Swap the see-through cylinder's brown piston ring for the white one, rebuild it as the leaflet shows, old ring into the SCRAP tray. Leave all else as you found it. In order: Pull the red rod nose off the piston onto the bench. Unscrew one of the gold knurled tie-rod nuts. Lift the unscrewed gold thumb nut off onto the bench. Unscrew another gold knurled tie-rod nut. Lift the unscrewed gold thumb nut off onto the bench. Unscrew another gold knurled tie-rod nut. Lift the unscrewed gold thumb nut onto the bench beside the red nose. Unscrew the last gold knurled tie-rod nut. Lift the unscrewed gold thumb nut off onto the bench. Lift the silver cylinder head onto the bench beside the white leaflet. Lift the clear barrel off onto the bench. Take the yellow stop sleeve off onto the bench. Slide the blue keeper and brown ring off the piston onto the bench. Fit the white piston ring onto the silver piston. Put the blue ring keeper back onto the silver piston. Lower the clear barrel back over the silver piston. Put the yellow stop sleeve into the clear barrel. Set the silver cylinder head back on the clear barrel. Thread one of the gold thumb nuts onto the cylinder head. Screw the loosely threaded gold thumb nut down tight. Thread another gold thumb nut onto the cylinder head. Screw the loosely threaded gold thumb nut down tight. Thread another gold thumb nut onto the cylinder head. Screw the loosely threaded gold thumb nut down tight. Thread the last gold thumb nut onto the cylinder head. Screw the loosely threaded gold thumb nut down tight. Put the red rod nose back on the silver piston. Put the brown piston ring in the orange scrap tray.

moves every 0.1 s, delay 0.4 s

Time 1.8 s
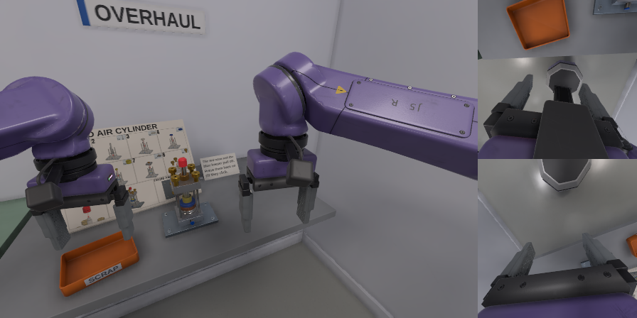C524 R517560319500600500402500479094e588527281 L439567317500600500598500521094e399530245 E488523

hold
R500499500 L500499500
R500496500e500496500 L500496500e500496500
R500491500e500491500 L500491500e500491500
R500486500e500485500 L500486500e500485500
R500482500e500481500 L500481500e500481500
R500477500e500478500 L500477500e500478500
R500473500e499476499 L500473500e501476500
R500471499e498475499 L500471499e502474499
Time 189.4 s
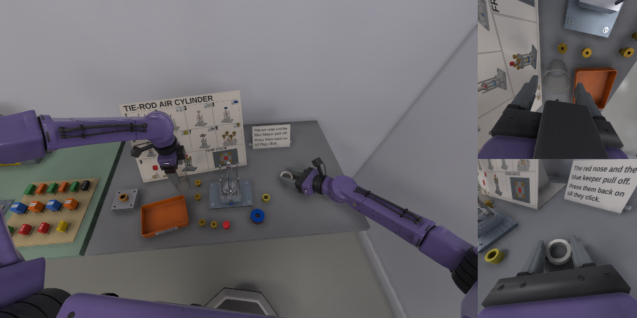C552 R548666363432545558565500576048e619605263 L448646351500600500508500400074e395554297 E506551

R459458491
R457458490
R457458490
R458459490
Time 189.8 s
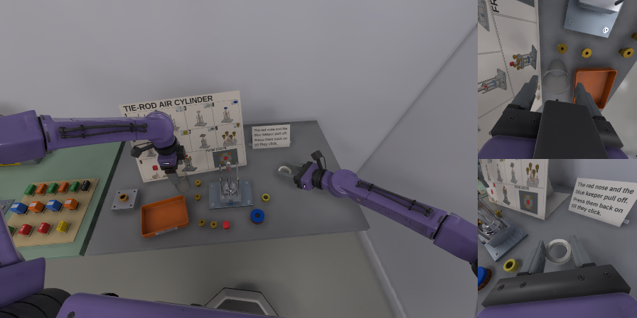C552 R544656362432545558565500576048e622596266 L448646351500600500508500400074e395554297 E506551

R458459490
R457459490
R457459490
R457459490
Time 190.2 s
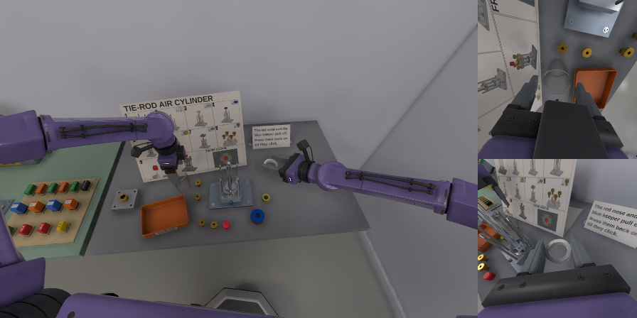C552 R526638358432545558565500576048e619575276 L448646351500600500508500400074e395554297 E506551

R457459489
R458465484e461456502
R462477476500499500500e464464500
R471493475e472479501
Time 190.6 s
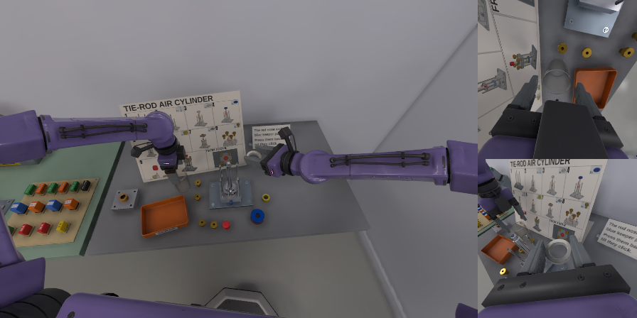C552 R510622354432545558565500576048e608554284 L448646351500600500508500400074e395554297 E506551

R482507481e483495505
R492512490e492505506
R498508497e498505504
Re500502502
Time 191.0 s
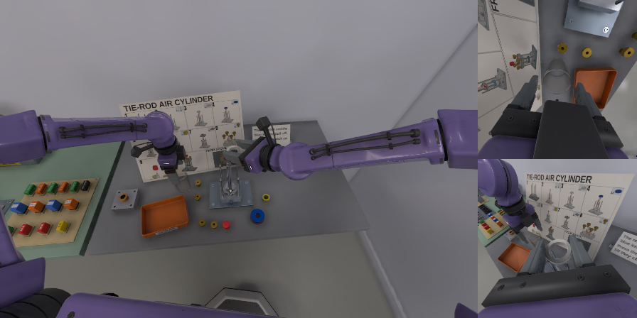C552 R495611348432545557564500577048e594537285 L448646351500600500508500400074e396554297 E506551

hold
hold
hold
hold
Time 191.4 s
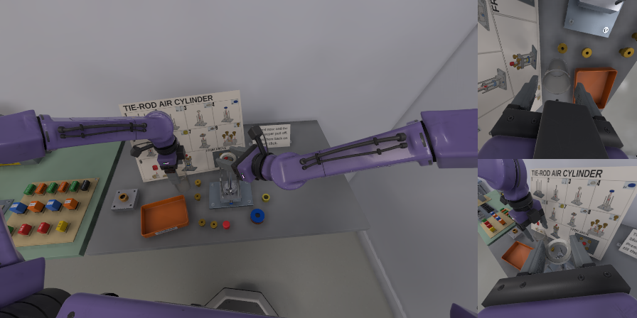C552 R492614344432545557564500577048e589536287 L448645351500600500508500400074e395554296 E506551

R501510500
R501520500
R501529500
R500533501
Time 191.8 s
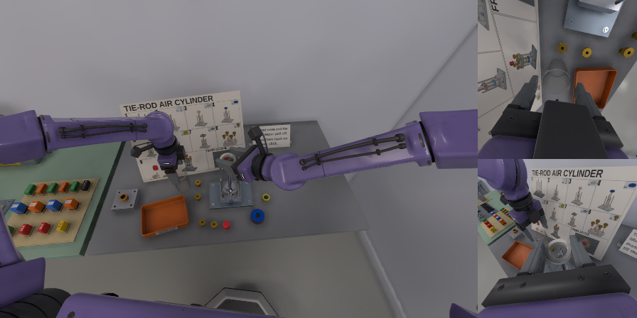C552 R492614344432545557564500577048e589536287 L448646351500600500508500400074e396554297 E506551

R500536500
R500536500
R501536499
R501536499
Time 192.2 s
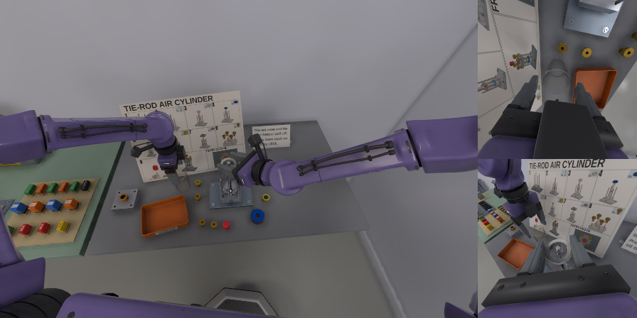C552 R492622344432545557564500577048e589541290 L448646351500600500508500400074e395554297 E506551

R501536499
R500534500e495526507
R500528500e495520505
R500521500e495515504
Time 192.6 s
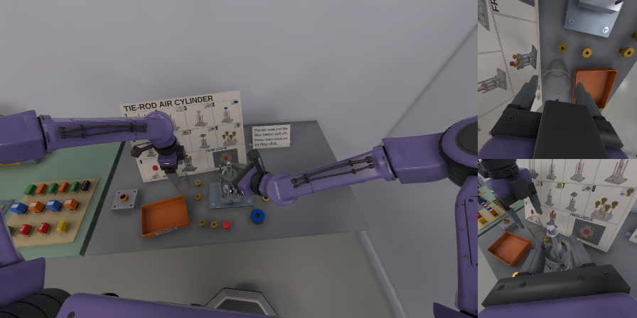C552 R492634344432545557564500577048e589553295 L448646351500600500508500400074e395554297 E506551

R500512499e499510502 Le499502500
Re499505501
hold
hold
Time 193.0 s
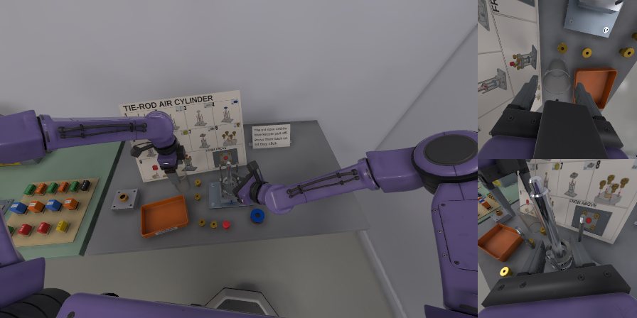C552 R492647344431545557564500577048e588563297 L448645351500600500508500400074e395554296 E506551

hold
R500501500
R500503500499501500500
R500504500
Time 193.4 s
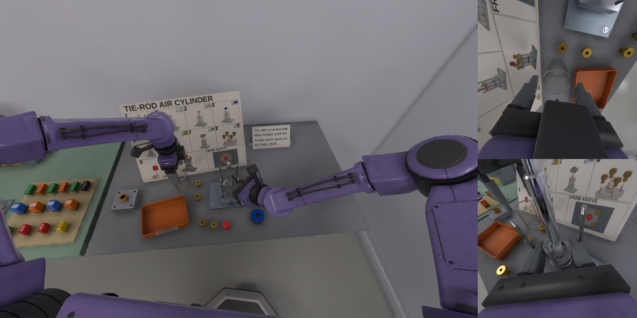C552 R492650344432545557564500577048e587566298 L448646351500600500509500400074e395555297 E506551

R500505500
R501505500
R500505499
R500504500
R500504500
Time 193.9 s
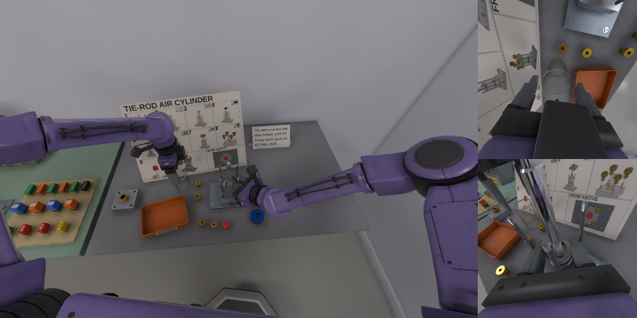C552 R492651344432546557565500576048e587567298 L448646351500600500508500400074e395555297 E506551

R500504500
hold
hold
hold
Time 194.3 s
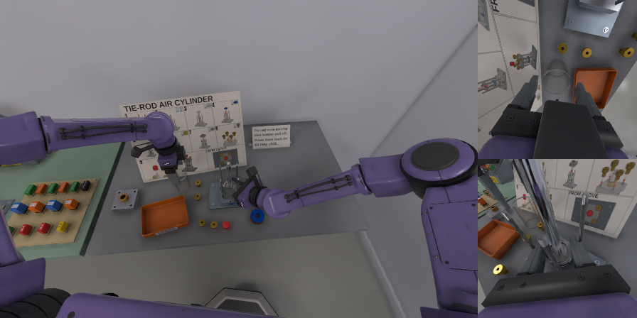C552 R492653344432546557565500576048e587568298 L448646351500600500508500400074e395555297 E506551

R500500500500500500510
R500500500500500500504
R504500496
R511500490500500500497
R520498483
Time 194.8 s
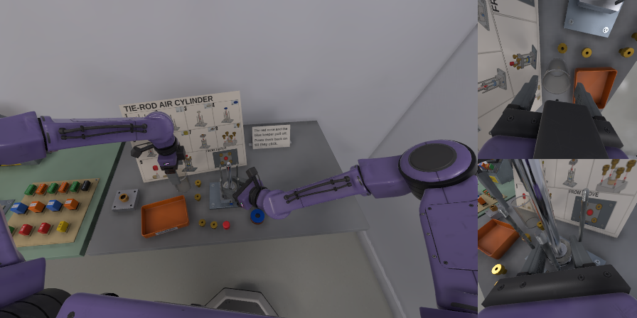C552 R492654344432546558565500576048e587569298 L448646351500600500508500400074e395555297 E506551

R529495475500500500496
R539495463500500500508 L506495496
R542494455 L509494494
R529505454
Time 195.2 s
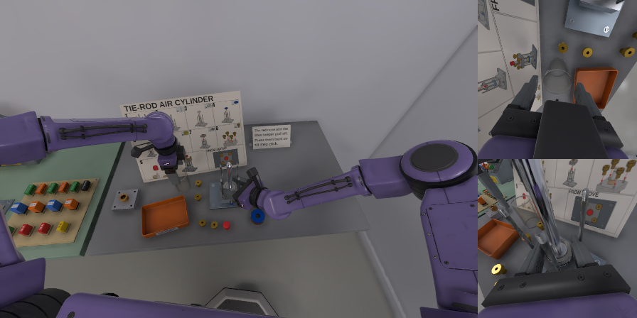C552 R493654343432545558565500576053e588569297 L448646351500600500508500400074e396555296 E506551

R514518453499499499500 L496502502
R512517461499499499514 L493504503
R522504478
R528497494e521494484
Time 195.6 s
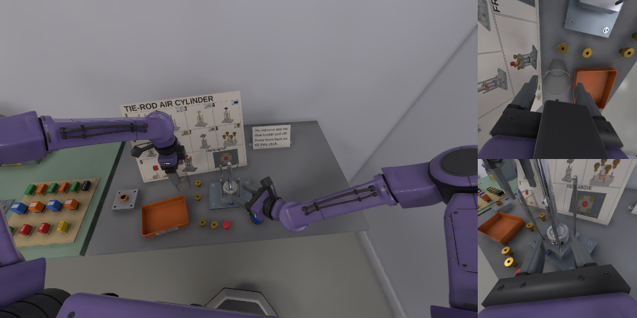C552 R502653334432545558565500576050e597568294 L448645352500600500508500400074e394555298 E506551

R524504503e514499489
R513511506
R504509506
hold
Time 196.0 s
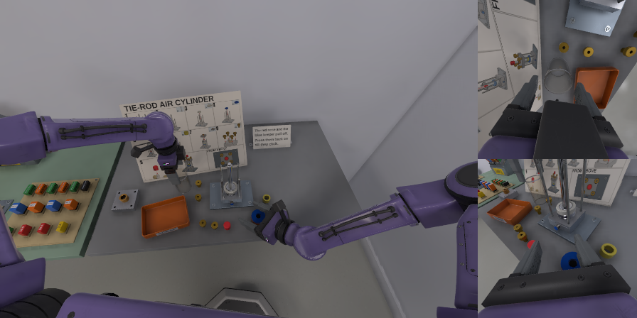C552 R511657318432546557564500576064e608571287 L448646351500600500508500400074e397555296 E506551

hold
hold
R501500499
hold
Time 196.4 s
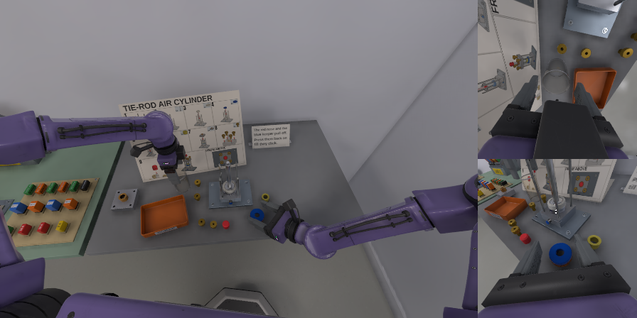C552 R516658321432546557564500577064e610571285 L448645351500600500508500400074e395554296 E506551

R499502501
R499504501
R500505500
R500506500
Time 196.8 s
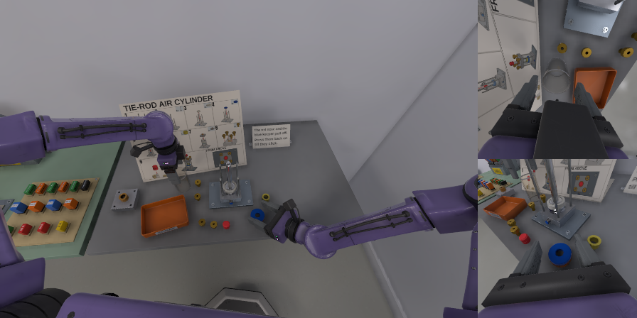C552 R516658321432546557564500577064e610571286 L448645351500600500508500400074e395554297 E506551

R500506500
R500506501
R500505501
R500503500
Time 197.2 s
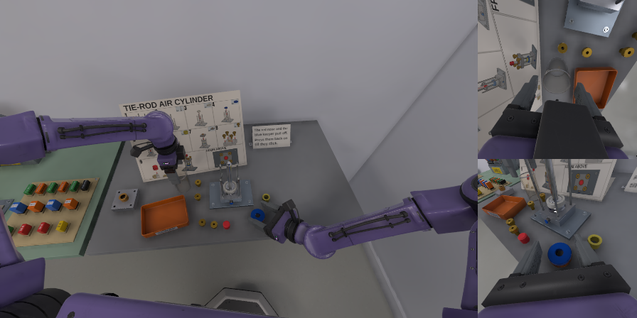C552 R516660321432546557564500577064e610572286 L448645351500600500508500400074e395554296 E506551

hold
hold
R500500500500500500460
R500500500500500500460
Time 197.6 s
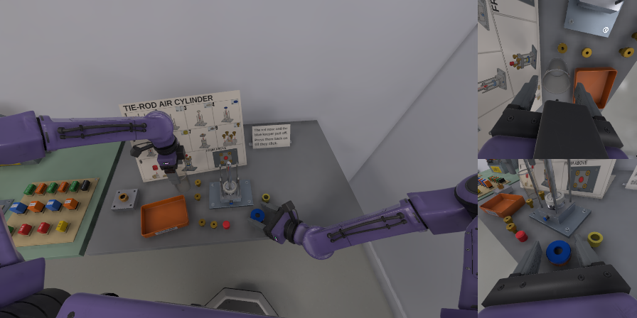C552 R516662321432546557564500577064e609574286 L448645351500600500508500400074e395554296 E506551

R500500500500500500460
R500500500500500500490
R500500500500500500490
R500500500500500500490
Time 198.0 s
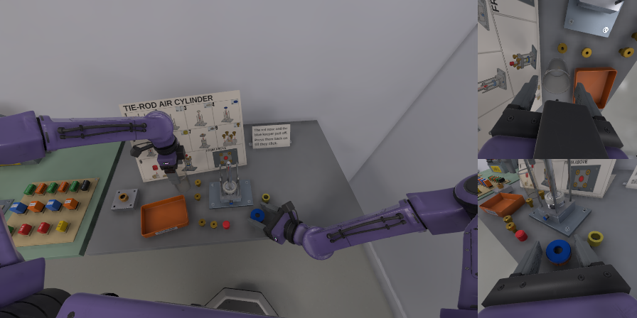C552 R516662321432546557564500577049e609574286 L448645351500600500508500400074e395554296 E506551

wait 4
R499487500
R498473501
R495459504
R491453508
R488449511
R486447513
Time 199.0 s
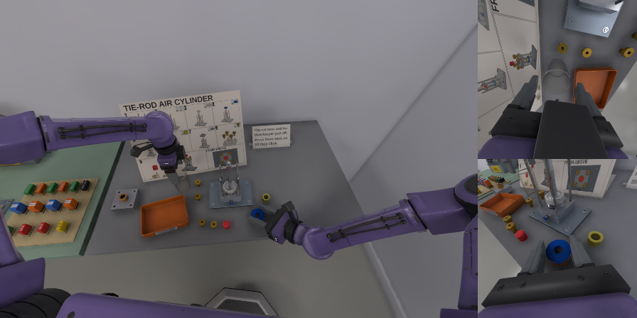C552 R516661321432546557564500577047e609573286 L448645351500600500508500400074e395554296 E506551

R485446514
R485446513e486452491
R485446513
R484447515
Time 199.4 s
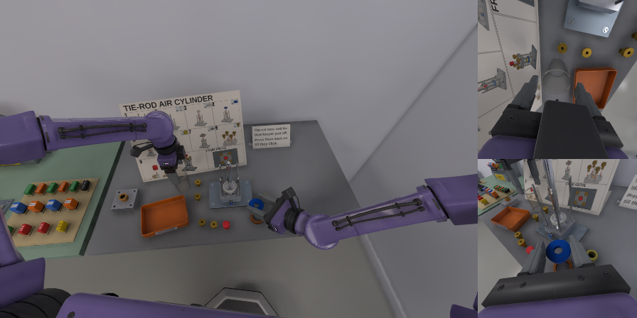C552 R513645324432546557564500577047e609560284 L448645351500600500508500400074e395554296 E506551

R478454521
R472464527
R468480530
R469494529 L500500501
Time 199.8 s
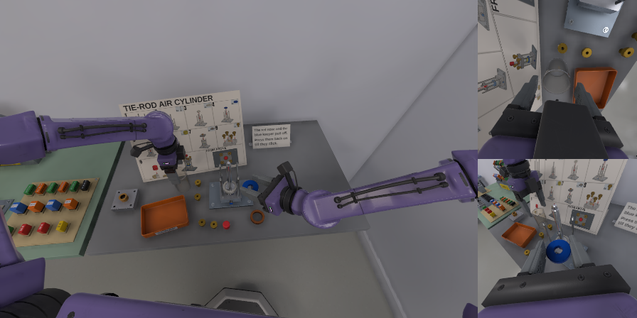C552 R508624329432546557564500577047e605542281 L448645351500600500508500400074e395554296 E506551

R477507521
R488513513
R496511505
hold
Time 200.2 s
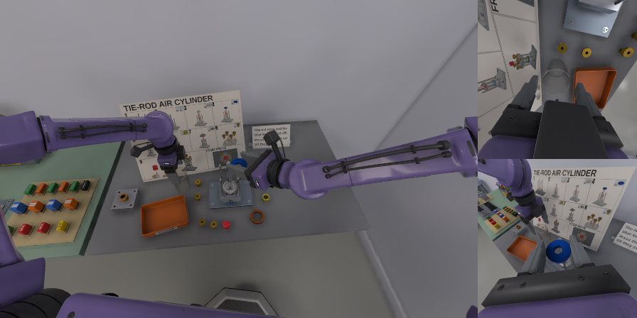C552 R498610338432546557564500577047e595532281 L448645351500600500508500400074e395554297 E506551

hold
hold
hold
R500506499
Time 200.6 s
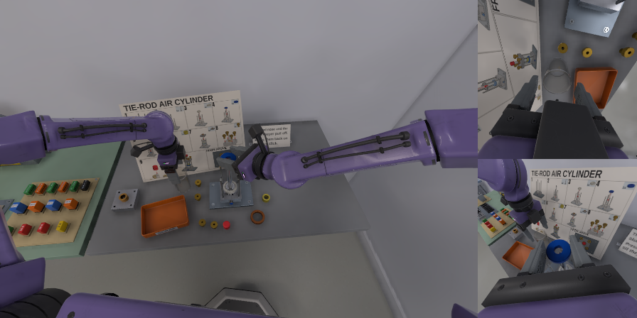C552 R492613344432546557564500577047e590535286 L448645351500600500508500400074e395554296 E506551

R501511499
R501514499e497508506
R500514500
R500516500
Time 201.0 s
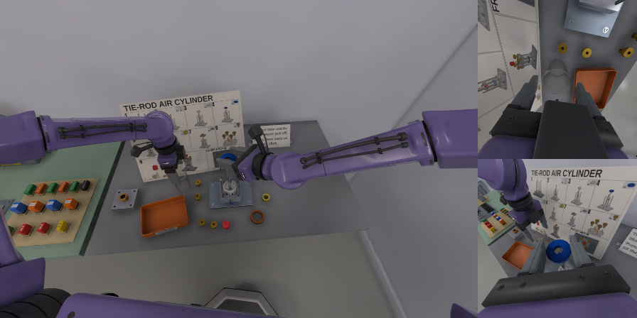C552 R492614344432546557564500577047e589536287 L448645351500600500508500400074e395554297 E506551

R500518500
R500524500
R500529500
R500532500
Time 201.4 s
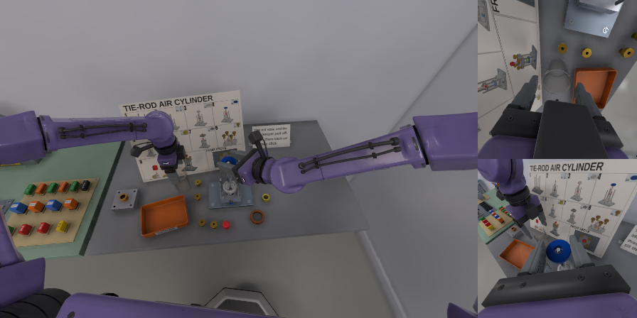C552 R492618344432546557564500577047e589538289 L448645351500600500508500400074e395554296 E506551

R500533500
R500533500e496527510
R500533499
R500532499
